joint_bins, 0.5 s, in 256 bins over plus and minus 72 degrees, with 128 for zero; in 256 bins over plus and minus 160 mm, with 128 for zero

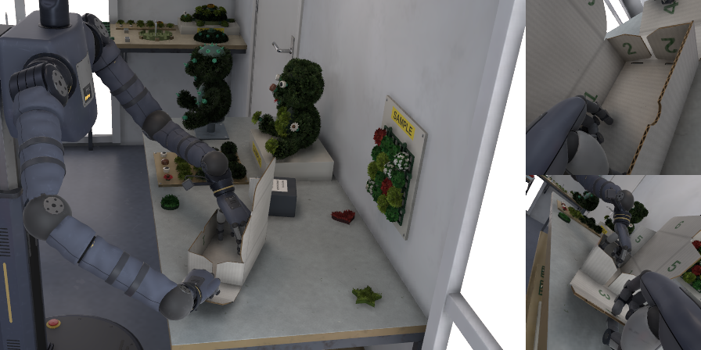R joints 23 59 -46 61 143 -70 -113, 454 -366 28, 13 44 -89, 25 85 46, 0, tips 18 38 107, 20 53 102, 7 45 63, -10 43 56, -22 41 51. L joints 35 6 -58 78 29 -56 5, 514 -94 16, 0 0 -100, -65 76 -1, 49, tips 15 -2 124, 14 -89 125, 6 -44 72, -10 -40 65, -21 -40 58. Torso joints 772. Base. Camera 544 -1702 1038, 2 89 -45, 100 1 7

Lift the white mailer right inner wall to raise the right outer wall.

145 139 111 167 85 155 181 0 128 128 128 128 128 129 128 128 128 128 128 128 128 128 128 128 128 128 128 128 128 128 125 128 128 128 128 128 128 128 128 128 128 128 128 128 128 128 128 128 128 128
